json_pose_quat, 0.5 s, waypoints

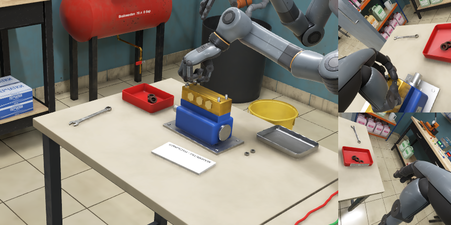R 480 -175 263, 0 0 -100, 100 0 0, 96, tips 17 -13 122, 29 106 123, 6 107 125, -18 107 121. L 567 166 145, -1 0 -100, -97 -23 1, 1, tips 16 -32 107, 25 -57 109, 6 -44 73, -13 -40 65. Base. Camera 634 1745 787, 0 -90 -43, -100 -3 5
{"right": {"position": [0.480, -0.175, 0.263], "rotation": [0.001, -0.707, -0.707, 0.000], "gripper": 0.096, "thumb": [0.017, -0.013, 0.122], "index": [0.029, 0.106, 0.123], "middle": [0.006, 0.107, 0.125], "ring": [-0.018, 0.107, 0.121]}, "left": {"position": [0.567, 0.166, 0.145], "rotation": [0.004, 0.785, -0.620, -0.001], "gripper": 0.001, "thumb": [0.016, -0.032, 0.107], "index": [0.025, -0.057, 0.109], "middle": [0.006, -0.044, 0.073], "ring": [-0.013, -0.040, 0.065]}, "base": [0.000, 0.000, 0.000]}

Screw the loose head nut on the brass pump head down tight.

{"left": {"position": [0.568, 0.165, 0.143], "rotation": [0.007, 0.393, -0.919, -0.003], "gripper": 0.000, "thumb": [0.020, -0.051, 0.098], "index": [0.024, -0.039, 0.097], "middle": [0.006, -0.044, 0.067], "ring": [-0.013, -0.040, 0.059]}}
